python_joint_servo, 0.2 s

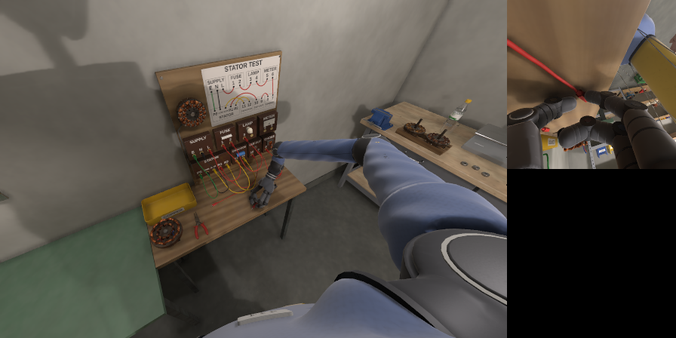R joints 62 43 -94 71 -64 33 -70, 689 -242 24, -35 61 -71, -94 -21 28, 0, tips 0 -35 169, 15 -2 168, -15 -25 120. Torso joints 933. Base. Head -20 45. Camera 134 -35 931, 66 -23 -72, -34 -94 0
arm.servo_j([1.089, 0.742, -1.642, 1.246, -1.122, 0.573, -1.224])
arm.gripper.move(0.000)
arm.move_thumb(0.000, -0.035, 0.169)
arm.move_index(0.015, -0.002, 0.168)
arm.move_middle(-0.015, -0.025, 0.120)
torso.move(0.933)
base.move(0.000, 0.000, 0.000)
head.move(-0.342, 0.792)

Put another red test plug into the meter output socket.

arm.servo_j([1.089, 0.740, -1.642, 1.243, -1.122, 0.574, -1.224])
arm.move_thumb(0.000, -0.017, 0.168)
arm.move_index(0.015, -0.002, 0.170)
